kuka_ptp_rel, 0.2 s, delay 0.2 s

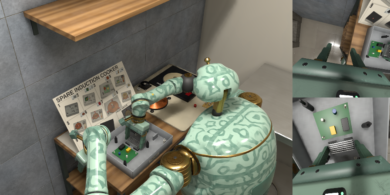R joints 99 1 -87 90 -122 98 -35, 450 112 27, -2 21 -98, 100 6 -1, 80. L joints 95 96 -57 134 -122 110 6, 401 403 153, 37 2 -93, 6 -100 0, 59. Torso joints 220. Base. Camera -297 812 1079, 55 -57 -61, -71 -70 1

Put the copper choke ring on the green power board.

R: PTP_REL {A1 2.30, A2 -0.09, A3 1.11, A4 -0.13, A5 1.58, A6 1.59, A7 -0.60}
R: GRIP(84.5)
